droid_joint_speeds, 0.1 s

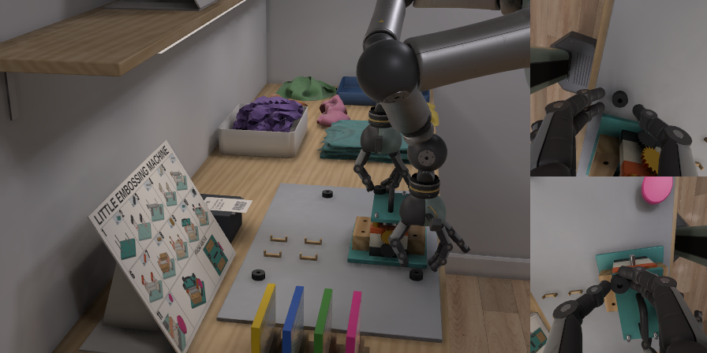R joints 90 20 -111 112 -70 -7 3, 416 -64 133, -1 0 -100, -100 4 1, 25, tips 0 -20 145, 23 9 144, 0 23 147, -23 85 142. L joints 83 28 -125 124 -60 -26 14, 318 134 53, 1 0 -100, 97 23 1, 40, tips 0 30 145, 23 -28 147, 0 -28 147, -23 -103 129. Torso joints 878. Base. Camera 337 1568 765, 19 -92 -35, -98 -21 -1

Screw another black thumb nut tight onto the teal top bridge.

[0.26, -0.08, -0.26, 0.08, 0.23, 0.13, -2.07, 0.80, 0.000, -0.012, -0.005, 0.000, 0.009, 0.000, 0.000, 0.000, 0.000, 0.000, 0.000, 0.000, 0.04, 0.01, 0.02, 0.05, -0.04, 0.03, 0.04, 0.68, 0.000, 0.000, 0.000, 0.000, 0.000, 0.000, 0.000, 0.000, 0.000, 0.000, 0.000, 0.000, -0.020, 0.000, 0.000, 0.00]
